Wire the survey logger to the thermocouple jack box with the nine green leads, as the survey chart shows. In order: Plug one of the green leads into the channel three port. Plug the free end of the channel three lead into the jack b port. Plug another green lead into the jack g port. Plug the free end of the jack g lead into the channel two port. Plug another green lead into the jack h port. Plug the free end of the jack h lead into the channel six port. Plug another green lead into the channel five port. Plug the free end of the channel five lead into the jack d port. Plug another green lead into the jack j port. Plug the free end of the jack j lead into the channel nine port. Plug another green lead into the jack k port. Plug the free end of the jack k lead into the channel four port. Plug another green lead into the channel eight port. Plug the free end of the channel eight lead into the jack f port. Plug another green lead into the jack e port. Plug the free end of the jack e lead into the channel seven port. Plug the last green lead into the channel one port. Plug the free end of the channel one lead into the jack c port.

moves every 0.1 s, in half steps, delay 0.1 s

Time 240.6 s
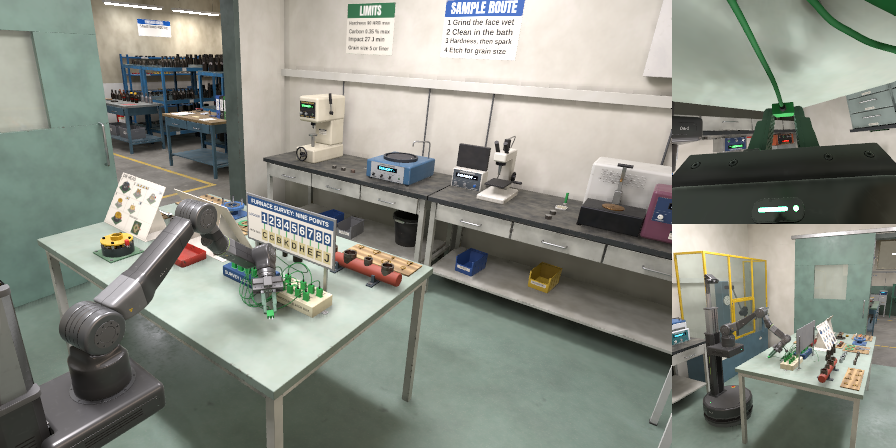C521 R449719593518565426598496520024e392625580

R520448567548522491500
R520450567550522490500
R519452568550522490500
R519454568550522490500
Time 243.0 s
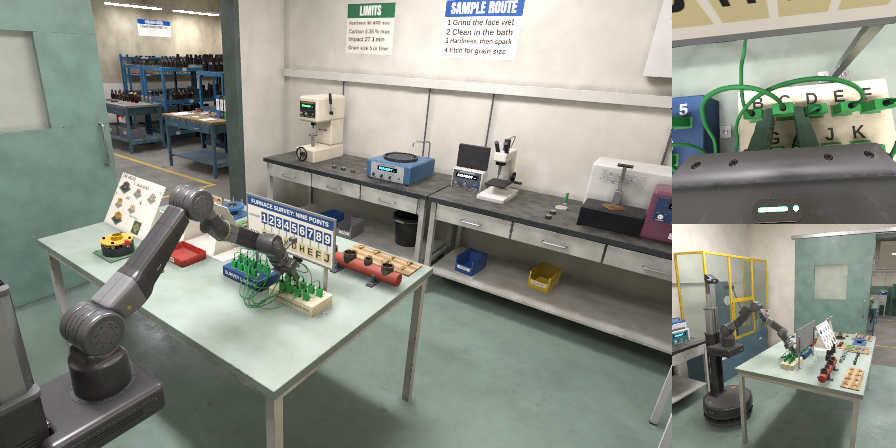C521 R465715649535582545579500439024e393611570

hold
hold
hold
hold
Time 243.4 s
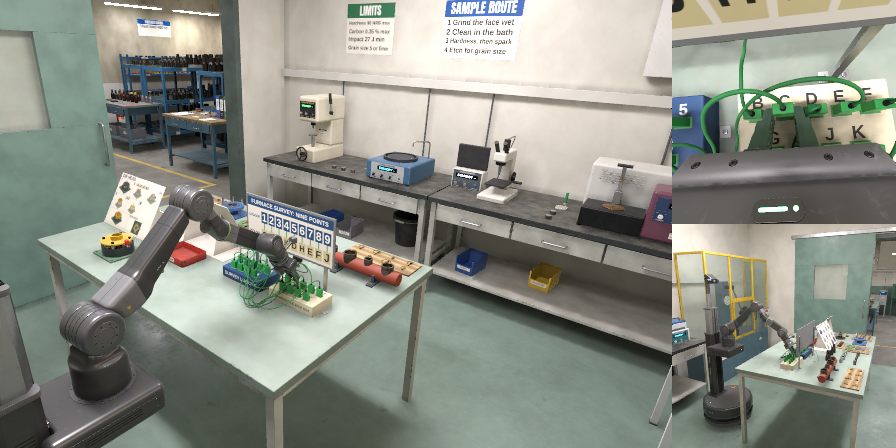C521 R465715649535582545579500439024e393611570

hold
hold
hold
R499504498
R501508497
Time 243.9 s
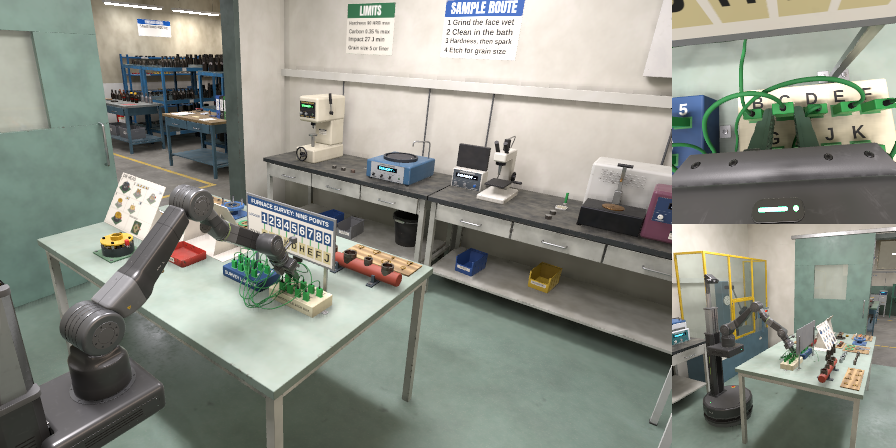C521 R465715649535582545579500439024e393611570

R501514497
R499516498
R498520497
R499524498
